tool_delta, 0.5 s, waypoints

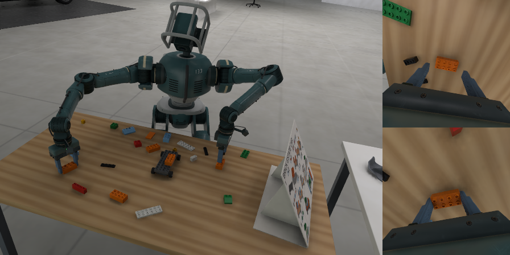R -472 810 986, 1 100 0, -63 1 -77, 63. L 200 766 1081, 0 100 0, -32 0 -95, 79. Base. Camera 828, 4 50 86, 100 -7 0

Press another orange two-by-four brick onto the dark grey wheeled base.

R536458452500500493490 B500500500
